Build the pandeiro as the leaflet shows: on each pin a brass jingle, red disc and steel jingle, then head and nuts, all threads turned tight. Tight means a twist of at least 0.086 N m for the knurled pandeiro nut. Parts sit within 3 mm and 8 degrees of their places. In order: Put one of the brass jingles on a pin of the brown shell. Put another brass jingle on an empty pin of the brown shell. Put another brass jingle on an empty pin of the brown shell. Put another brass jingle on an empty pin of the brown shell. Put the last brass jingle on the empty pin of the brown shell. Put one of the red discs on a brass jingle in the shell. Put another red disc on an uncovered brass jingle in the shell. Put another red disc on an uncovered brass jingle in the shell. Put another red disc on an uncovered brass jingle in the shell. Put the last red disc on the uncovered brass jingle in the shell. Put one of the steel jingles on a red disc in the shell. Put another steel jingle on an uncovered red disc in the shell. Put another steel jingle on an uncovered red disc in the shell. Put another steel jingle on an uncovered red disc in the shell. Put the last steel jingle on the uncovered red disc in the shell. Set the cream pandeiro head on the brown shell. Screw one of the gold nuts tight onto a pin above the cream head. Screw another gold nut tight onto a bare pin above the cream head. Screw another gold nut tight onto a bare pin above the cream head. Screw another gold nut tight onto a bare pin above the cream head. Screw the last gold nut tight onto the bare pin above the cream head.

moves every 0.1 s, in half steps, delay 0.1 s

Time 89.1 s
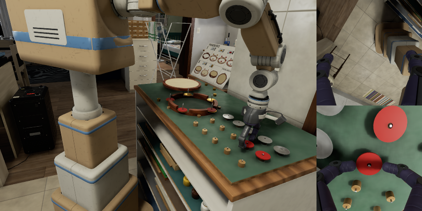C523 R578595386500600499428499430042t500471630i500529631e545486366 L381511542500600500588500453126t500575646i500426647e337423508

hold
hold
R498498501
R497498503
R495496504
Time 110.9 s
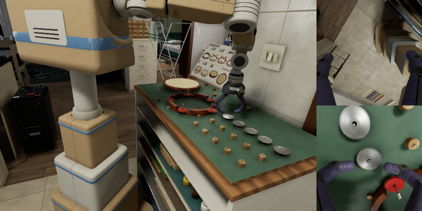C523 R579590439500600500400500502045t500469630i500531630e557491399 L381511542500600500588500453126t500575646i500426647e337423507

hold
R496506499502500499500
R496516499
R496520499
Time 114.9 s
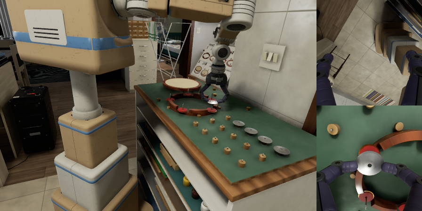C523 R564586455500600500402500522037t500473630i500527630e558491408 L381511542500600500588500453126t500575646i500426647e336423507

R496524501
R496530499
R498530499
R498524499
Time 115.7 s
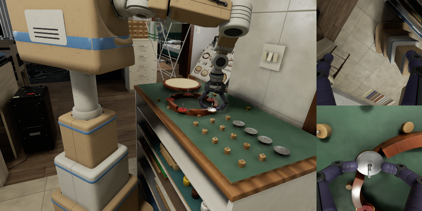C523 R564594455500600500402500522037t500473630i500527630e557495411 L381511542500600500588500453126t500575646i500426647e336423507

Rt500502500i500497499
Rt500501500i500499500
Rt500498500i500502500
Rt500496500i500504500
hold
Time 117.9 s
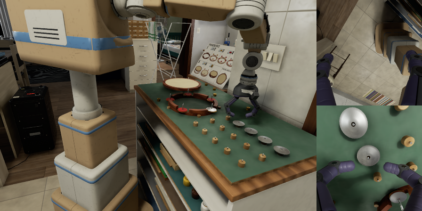C523 R585589423500600501400500502045t500469630i500531631e556489389 L381511541500600500588500453126t500575646i500426647e337423508

hold
hold
hold
R496506501
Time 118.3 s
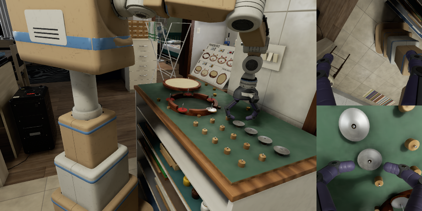C523 R585591423500600500400500502045t500469630i500531631e556490389 L381511542500600500588500453126t500575646i500426647e337423507

R494514502
R494520502
R496518501
R498512499
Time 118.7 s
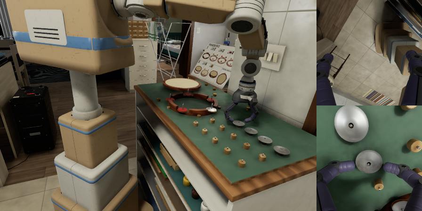C523 R585595424500600500400500502045t500469630i500531631e556491391 L381511542500600500588500453126t500575646i500426647e337423507

R498502499500498500500
hold
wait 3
R498498501499502498500t500503500i500495500
hold
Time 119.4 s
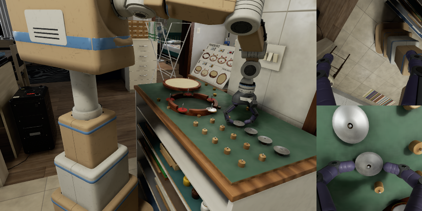C523 R585595424500600500400500501045t500469630i500531631e556492392 L381511542500600500588500453126t500575646i500426647e337423507

R496498501t500506500i500495500
Rt500504499i500497499
Rt500504499i500495498
R498496499
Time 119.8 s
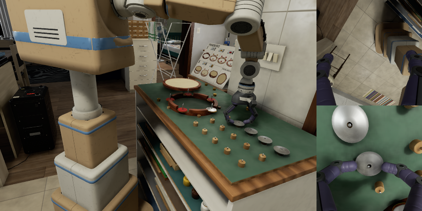C523 R585596424501600500400501502038t500473630i500527631e556492392 L381511542500600500588500453126t500575646i500426647e337423507

R498486499t500503499
R498470499
R496446507500498500500
R493432519500496500500
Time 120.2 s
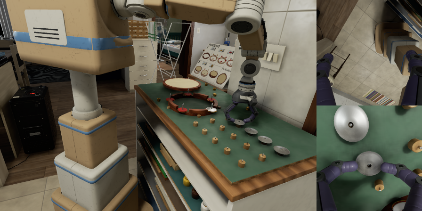C523 R585592424500600500400500502036t500473630i500526630e556490390 L381511542500600500588500453126t500575646i500426647e337423507

R486446550500492500500
R481468583498488501500e511494557
R478486609498484501500
R477492621500480500500
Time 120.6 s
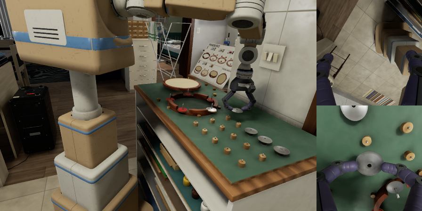C523 R583583433500600500400500497036t500473630i500526630e557488394 L381511541500600500588500453126t500575646i500426647e337423508

R474498622501480502500
R474498622500480500500
R472498623502480499500
R473496621502480499500
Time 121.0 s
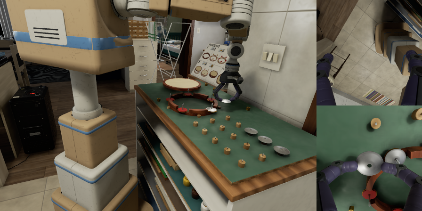C523 R579583458500600500401500483036t500473630i500526630e558490415 L381511542500600500588500453126t500575646i500426647e337423507

R476496616502482499500
R477496605500484500500
R482498580501486498500
R489496547501492498500
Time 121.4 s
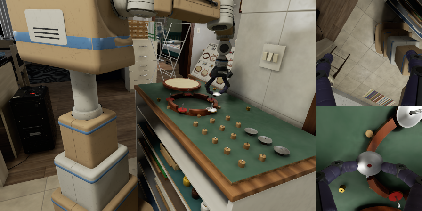C523 R574583482499600500404499470036t500473630i500526630e551492439 L381511542500600500588500453126t500575646i500426647e336423507

R494496521
hold
hold
hold
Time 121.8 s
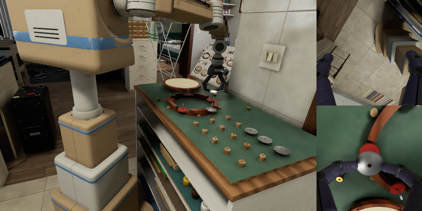C523 R573583489500600500406500467036t500473630i500526630e547492447 L381511542500600500588500453126t500575646i500426647e336423507

hold
hold
R496498495
hold
hold
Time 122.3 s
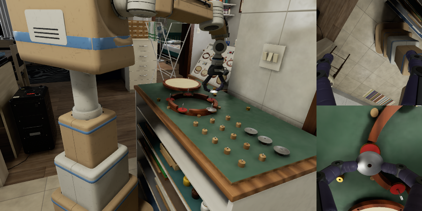C523 R573583489500600500406500467036t500473630i500526630e547492446 L381511542500600500588500453126t500575646i500426647e336423507

hold
R495506497
R495516497
R495520497
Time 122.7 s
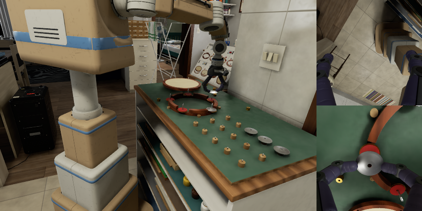C523 R573584489500600500406500467036t500473630i500526630e547493446 L381511542500600500588500453126t500575646i500426647e336423507

R498518499
R496522499
R495528497
R497528497
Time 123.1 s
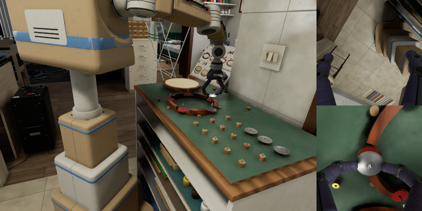C523 R573589489500600500406500467036t500473630i500526630e545496448 L381511542500600500588500453126t500575646i500426647e336423507

R497524497
R497512497
hold
R497498497
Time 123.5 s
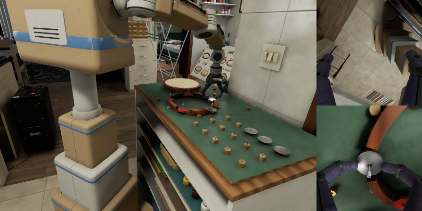C523 R573594489500600500406500467036t500473630i500526630e543500450 L381511542500600500588500453126t500575646i500426647e336423507

hold
R497496497
Ri500497499
Rt500501500i500499500
Rt500499500i500501500
Rt500496500i500503500
Rt500496500i500504500
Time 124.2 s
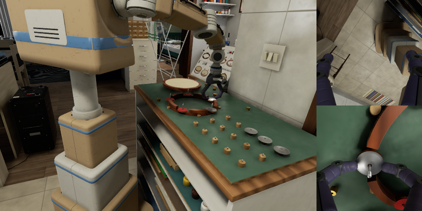C523 R573594489500600500406500467039t500472630i500528630e543500450 L381511542500600500588500453126t500575646i500426647e336423507

hold
Rt500498500
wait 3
R497494497
R497482497
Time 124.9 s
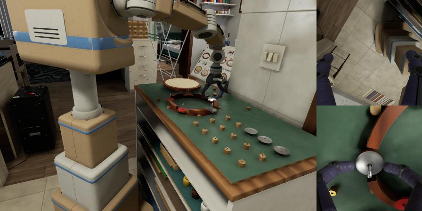C523 R573594489500600500406500467045t500468630i500531630e543500450 L381511542500600500588500453126t500575646i500426647e336423507

R496466493500498500500
R500448479
R506440458500494500500
R515454425500488500500
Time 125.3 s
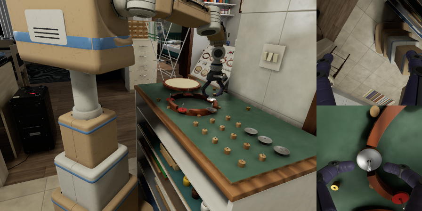C523 R573589488500600500406500466045t500468630i500531630e547496446 L381511542500600500588500453126t500575646i500426647e336423507

R523478393501484502500
R527496373499482502500e536482389
R529500364499480502500
R527500365500480500500
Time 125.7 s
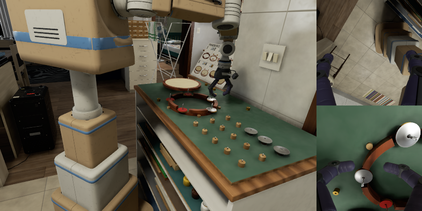C523 R578583469500600500410500457046t500468630i500531630e556490425 L381511541500600500588500453126t500575646i500426647e336423507

R528498369500480500500
R529498366500480500500
R529498366500480500500
R529500364500480500500
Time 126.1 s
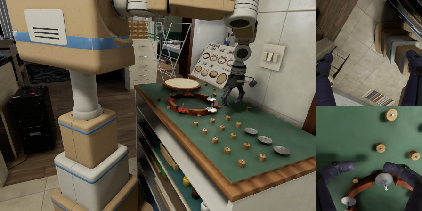C523 R584584442500600501417500444046t500468630i500531630e558488402 L381511541500600500588500453126t500575646i500426647e336423507

R528500369498480501500
R525508386498482501500
R519518409500486500500
R510528443499492498500
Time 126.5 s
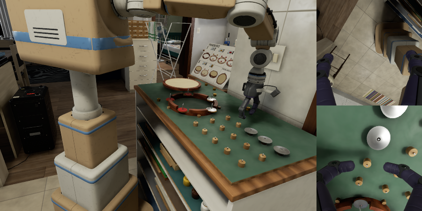C523 R590585413499600500426500433046t500468630i500531630e554487384 L381511541500600500588500453126t500575646i500426647e337423508

R504530472499496498500
R500518492
hold
hold
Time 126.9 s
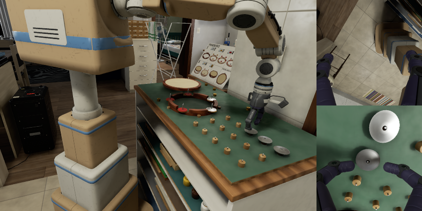C523 R592591408500600500428500430046t500468630i500531630e554488384 L381511542500600500588500453126t500575646i500426647e337423508

hold
hold
R496498501
R497496505
hold
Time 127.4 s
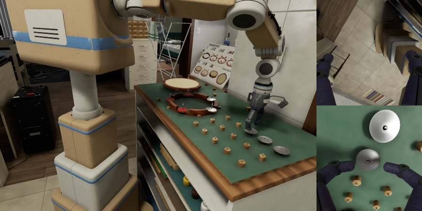C523 R592591408500600500428500431046t500468630i500531630e554488384 L381511541500600500588500453126t500575646i500426647e337423508

hold
hold
R496506501
R496516501
R496522501
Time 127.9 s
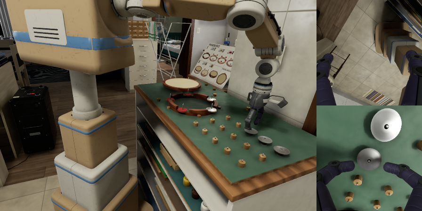C523 R592591409500600500428500431046t500468630i500531630e554488385 L381511541500600500588500453126t500575646i500426647e337423508

R496520499
R498512499
R498502499
hold
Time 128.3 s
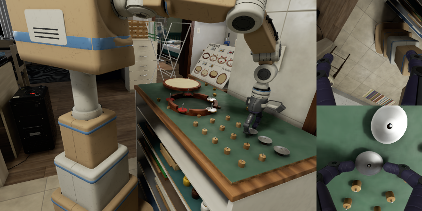C523 R592596409500600500428500431046t500468630i500531630e555490387 L381511542500600500588500453126t500575646i500426647e337423508

hold
R496496501500498500500t500503500i500495500
hold
R498496501t500506500i500495500
Rt500504499i500497499
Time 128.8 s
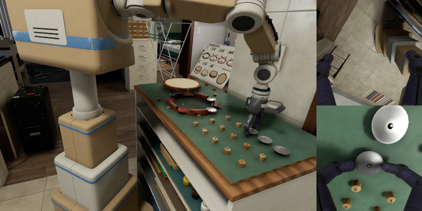C523 R591596409500600500429500430040t500471630i500528630e555490387 L381511542500600500588500453126t500575646i500426647e337423508

Rt500504499i500495498
R498496499t500503499
R498484499
R496466501
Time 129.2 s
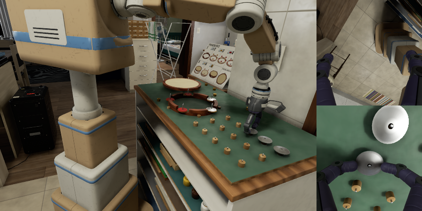C523 R592595409500600500429500430036t500473630i500526630e555490387 L381511542500600500588500453126t500575646i500426647e337423508

R492444509
R486432523
R470446553500496500500
R456470584498494501500
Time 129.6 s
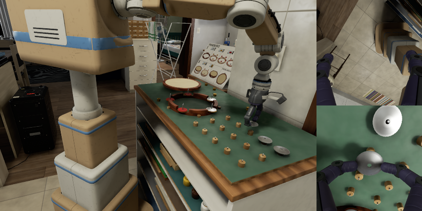C523 R591586411500600500429500430036t500473630i500526630e554487383 L381511541500600500588500453126t500575646i500426647e337423508

R446490606498494501500
R442496613500494500500e519500563
R438498614501494502500
R438494616501494502500
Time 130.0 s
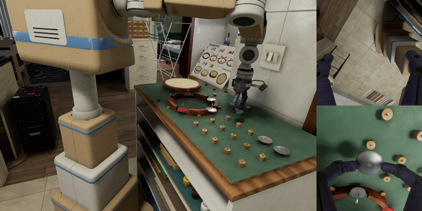C523 R581583431500600500432500427037t500473630i500526630e556487391 L381511542500600500588500453126t500575646i500426647e337423508

R439496612500494500500
R440498614502492499500
R438498616502492499500
R440496614501494502500
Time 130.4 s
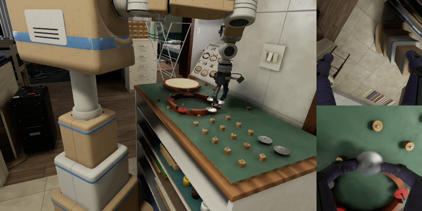C523 R569583455500600500435500424037t500473630i500526630e558488409 L381511542500600500588500453126t500575646i500426647e337423507

R438496616501494502500
R440498614502494499500
R438498616502494499500
R440496616502494499500
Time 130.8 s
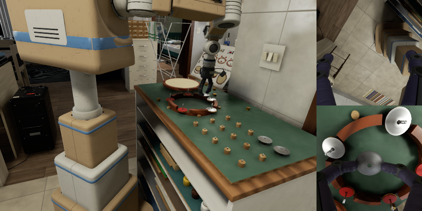C523 R556583482500600500439500421037t500473630i500526630e552490436 L381511542500600500588500453126t500575646i500426647e336423507

R444496608502492499500
R448496599
R461496572502496499500
R474496547
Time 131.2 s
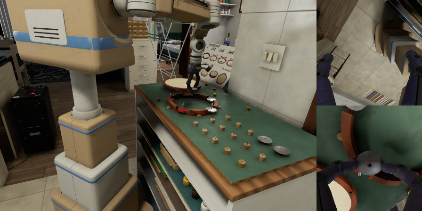C523 R545583504500600500442500418037t500473630i500526630e540492456 L381511542500600500588500453126t500575646i500426647e336423507

R489496520
hold
R499498496
hold
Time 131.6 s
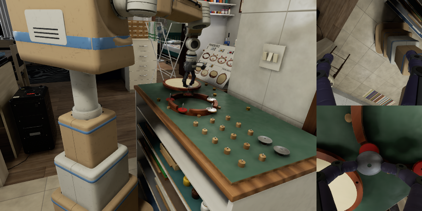C523 R543583508500600501443500418037t500473630i500526630e538492458 L380511542500600500588500453126t500575646i500426647e336423507

R499498496
hold
R500498494
hold
R500498494
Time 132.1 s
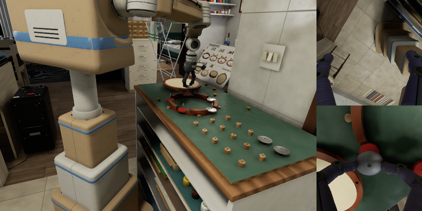C523 R543583508500600501443501418037t500473630i500526630e538492458 L381511542500600500588500453126t500575646i500426647e336423507

hold
hold
hold
R499506498
R498516499
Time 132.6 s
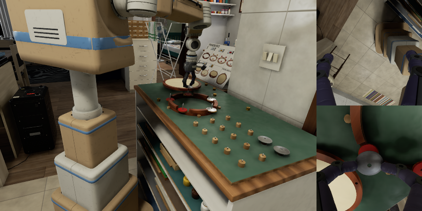C523 R543583508500600501443501418037t500473630i500526630e538492458 L381511542500600500588500453126t500575646i500426647e336423507

R498520499
R498520499
R498524499
R497528497
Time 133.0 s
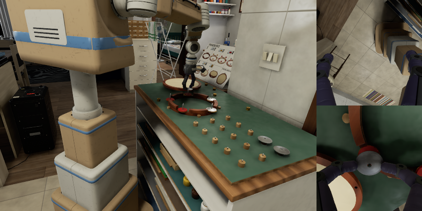C523 R543587508500600501443500418037t500473630i500526630e537494459 L381511542500600500588500453126t500575646i500426647e336423507

R499528496
R499524496
R499514496499498498500
R499504496
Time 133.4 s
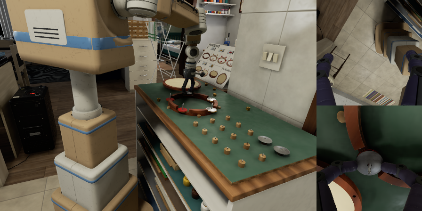C523 R543593508500600501443500418037t500473630i500526630e535498460 L381511542500600500588500453126t500575646i500426647e336423507

R499498498500500500500
hold
hold
Ri500497500
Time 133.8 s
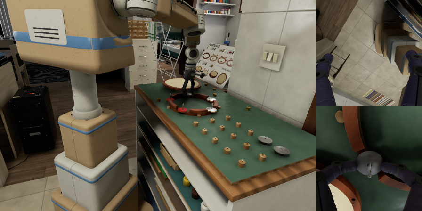C523 R543594508500600500443500418037t500473630i500526630e534499461 L381511542500600500588500453126t500575646i500426647e336423507

Rt500501500i500499500
Rt500499500i500501500
Rt500496500i500503499
Rt500496500i500504499
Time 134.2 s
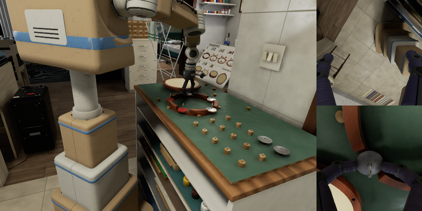C523 R543594508500600500443500418037t500473630i500527631e534499461 L381511542500600500588500453126t500575646i500426647e336423507

Rt500497500i500503500
hold
Rt500499500
R499494496
R499484496
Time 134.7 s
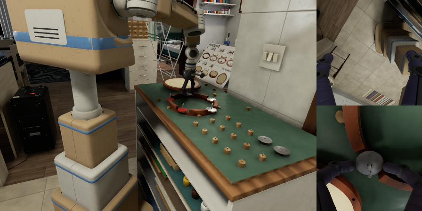C523 R543594508500600500443500418045t500469630i500530630e534499461 L381511542500600500588500453126t500575646i500426647e336423507

R498468494
R504450484
R512442469500502500500e537458470
R526454440
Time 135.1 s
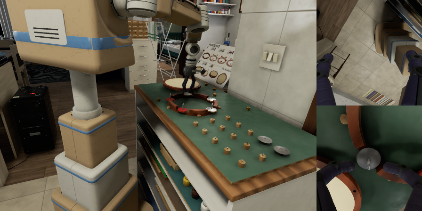C523 R543587507500600501443501418045t500469630i500530630e537495459 L380511542500600500588500453126t500575646i500426647e336423507

R539476413498504501500
R549492392499506502500
R553498384501506502500
R555500382500506500500
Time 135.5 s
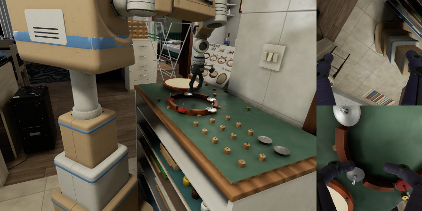C523 R552583489500600501441500420045t500469630i500530630e549490443 L381511542500600500588500453126t500575646i500426647e336422507

R555500382498506501500
R553498384498506501500
R553498384500506500500
R553498382500506500500
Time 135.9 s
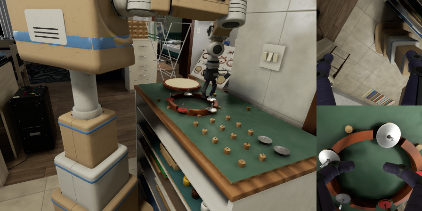C523 R563583466500600500437500422045t500469630i500530630e557489421 L381511542500600500588500453126t500575646i500426647e336422507

R553498384
R554498386498504501500
R553500384500506500500
R551500385500508500500
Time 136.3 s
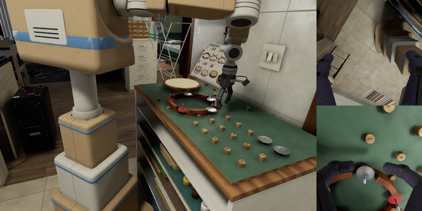C523 R576584439500600501434500425045t500469630i500530630e557487396 L381511541500600500588500453126t500575646i500426647e336422508

R553498384
R554496386500506500500
R554498386499506498500
R553498384499506498500
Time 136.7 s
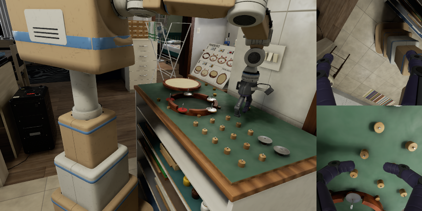C523 R586584418499600501431500427045t500469630i500530630e555486385 L381511541500600500588500453126t500575646i500426647e337422508

R550500387498506499500
R543510404
R534520423499504498500
R520526454
